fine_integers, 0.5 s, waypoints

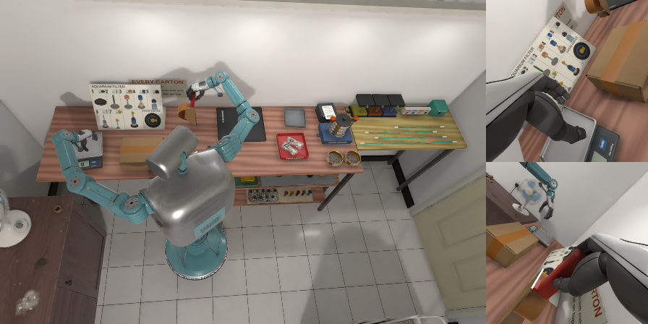R 500 -380 313, 18 32 -93, 51 78 37, 18, tips 16 28 125, 22 61 126, 5 62 124. L 626 222 220, 0 0 -100, -48 87 0, 62, tips 15 -9 125, 21 -85 126, 4 -85 125. Base. Camera -527 284 1734, 32 -38 -87, -64 -76 10
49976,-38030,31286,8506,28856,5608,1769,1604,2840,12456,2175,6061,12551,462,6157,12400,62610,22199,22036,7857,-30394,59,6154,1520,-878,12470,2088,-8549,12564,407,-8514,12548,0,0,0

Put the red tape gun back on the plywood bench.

59499,-43165,27991,14228,27109,-536,285,1800,5270,11653,2072,4842,12152,471,5654,12199,62607,22280,22021,7860,-30393,69,6186,1522,-845,12470,2069,-8492,12561,382,-8540,12546,-10,-23,2
